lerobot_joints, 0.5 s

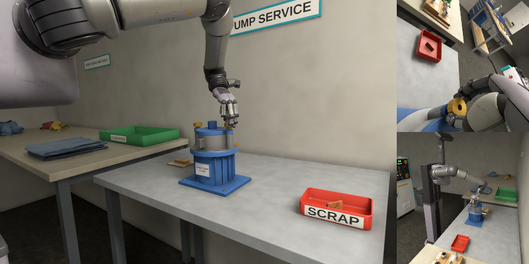R joints 108 29 50 82 105 100 -11, 489 -207 202, 0 0 -100, -59 -81 0, 22, tips 12 22 104, 20 55 105, 5 57 105, -8 35 48. Torso joints 824. Base. Camera -114 -596 292, 75 64 -15, 64 -76 -5
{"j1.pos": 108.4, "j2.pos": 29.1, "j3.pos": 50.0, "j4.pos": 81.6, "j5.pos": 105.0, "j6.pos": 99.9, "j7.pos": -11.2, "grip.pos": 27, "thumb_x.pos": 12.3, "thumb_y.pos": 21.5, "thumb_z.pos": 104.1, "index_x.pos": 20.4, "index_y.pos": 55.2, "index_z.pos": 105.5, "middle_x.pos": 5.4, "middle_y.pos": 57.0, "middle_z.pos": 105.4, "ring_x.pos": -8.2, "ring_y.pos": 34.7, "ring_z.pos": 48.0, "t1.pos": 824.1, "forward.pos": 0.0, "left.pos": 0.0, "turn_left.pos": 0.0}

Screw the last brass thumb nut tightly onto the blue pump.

{"j1.pos": 101.8, "j2.pos": 35.0, "j3.pos": 54.2, "j4.pos": 62.5, "j5.pos": 137.9, "j6.pos": 97.7, "j7.pos": 40.7, "grip.pos": 9, "thumb_x.pos": 15.0, "thumb_y.pos": 44.7, "thumb_z.pos": 96.2, "index_x.pos": 18.5, "index_y.pos": 44.7, "index_z.pos": 102.2, "middle_x.pos": 4.4, "middle_y.pos": 44.9, "middle_z.pos": 100.4, "ring_x.pos": -8.2, "ring_y.pos": 35.7, "ring_z.pos": 47.0, "t1.pos": 824.2, "forward.pos": -0.2, "left.pos": 0.0, "turn_left.pos": 0.0}
